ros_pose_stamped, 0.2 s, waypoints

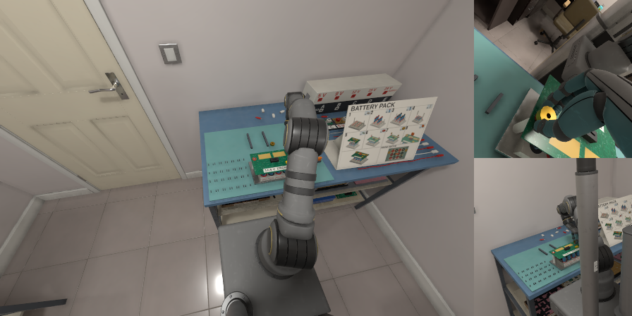R 415 -176 105, 0 -1 -100, -99 12 0, 16, tips 14 24 105, 18 53 106, 4 54 105. Base. Camera 13 145 651, 60 -11 -80, -18 -98 0
pose: {position: {x: 0.4150, y: -0.1758, z: 0.1047}, orientation: {x: 0.662, y: -0.750, z: 0.003, w: 0.002}}
gripper: {position: 0.0161}
thumb: {thumb_x: 0.0139, thumb_y: 0.0245, thumb_z: 0.1050}
index: {index_x: 0.0180, index_y: 0.0528, index_z: 0.1059}
middle: {middle_x: 0.0035, middle_y: 0.0535, middle_z: 0.1050}
base: {forward: 0.0000, left: 0.0000, turn_left: 0.000}

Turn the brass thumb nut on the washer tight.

pose: {position: {x: 0.4153, y: -0.1748, z: 0.1045}, orientation: {x: 0.662, y: -0.749, z: 0.001, w: -0.002}}
gripper: {position: 0.0010}
thumb: {thumb_x: 0.0144, thumb_y: 0.0350, thumb_z: 0.1020}
index: {index_x: 0.0175, index_y: 0.0448, index_z: 0.1034}
middle: {middle_x: 0.0035, middle_y: 0.0500, middle_z: 0.1040}
base: {forward: -0.0001, left: 0.0001, turn_left: 0.000}
